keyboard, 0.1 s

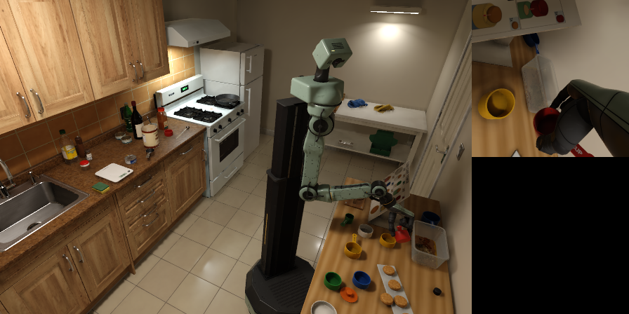R 848 1073 1048, 4 86 -50, 100 -1 6, 40, tips 19 14 149, 20 93 150, 8 54 76, -14 51 68. Base. Camera 2085, 0 52 86, 100 -1 0

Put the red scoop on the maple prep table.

> a11 f5 w3 i6 e1 x15
